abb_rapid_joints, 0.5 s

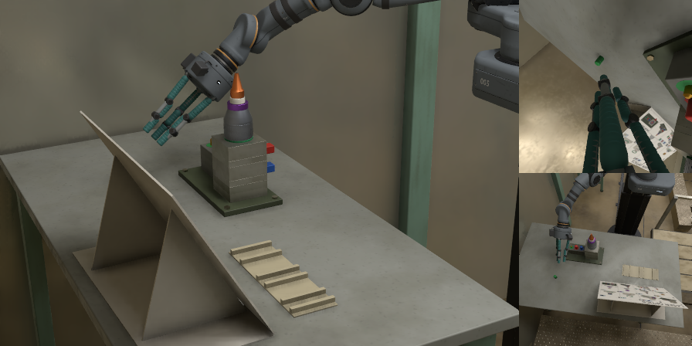R joints 99 -63 85 37 55 33 -2, 669 -462 104, 76 -3 -65, -65 3 -76, 30. Torso joints 870. Camera 1237 1213 719, -40 -83 -38, -90 44 -2
MoveAbsJ [98.9,-62.9,84.6,37.5,54.9,32.7,-1.5], vmax, fine, tool0;
g_MoveTo 30.4;
Set_torso [869.6];

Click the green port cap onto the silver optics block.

MoveAbsJ [77.8,-47.1,89.6,37.1,62.1,10.3,16.1], vmax, fine, tool0;
